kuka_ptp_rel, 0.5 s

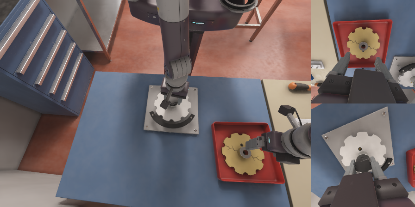R joints -35 41 32 85 0 22 -145, 390 39 951, 0 0 -100, 0 100 0, 45. L joints 21 51 19 68 0 41 -21, 520 365 994, 0 0 -100, 0 -100 0, 76. Torso joints 858. Base. Camera 649 61 1498, -37 -15 -92, -25 97 -6

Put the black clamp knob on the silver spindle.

R: PTP_REL {A1 0.16, A2 -0.05, A3 0.17, A4 -0.14, A5 -0.15, A6 0.06, A7 56.50}
R: GRIP(34.8)
L: PTP_REL {A1 -0.08, A2 -0.04, A3 0.01, A4 0.03, A5 -0.05, A6 -0.01, A7 0.11}
